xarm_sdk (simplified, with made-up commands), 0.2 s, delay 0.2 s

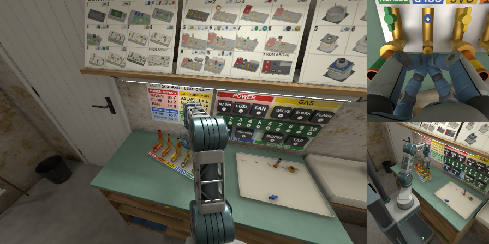R 560 249 128, 0 0 -100, 91 42 0, 0, tips 0 -10 158, 10 0 158, 0 10 159, -9 0 159. Base. Camera 25 180 734, 78 15 -61, 19 -98 0
arm.set_servo_cartesian([560.4, 249.0, 127.9, 179.9, 0.0, 115.1])
arm.set_gripper_position(1)
arm.move_thumb(0.0, -9.6, 157.9)
arm.move_index(9.9, 0.0, 158.1)
arm.move_middle(0.0, 9.6, 158.9)
arm.move_ring(-9.4, 0.0, 158.5)
base.move(0.0, 0.0, 0.0)

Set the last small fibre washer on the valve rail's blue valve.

arm.set_servo_cartesian([558.7, 248.1, 111.4, 179.9, 0.0, 115.1])
arm.set_gripper_position(0)
arm.move_thumb(0.0, 16.4, 139.9)
arm.move_index(-27.0, 0.0, 129.1)
arm.move_middle(0.0, -29.4, 127.9)
arm.move_ring(28.6, 0.0, 128.5)
base.move(0.1, 0.0, 0.0)
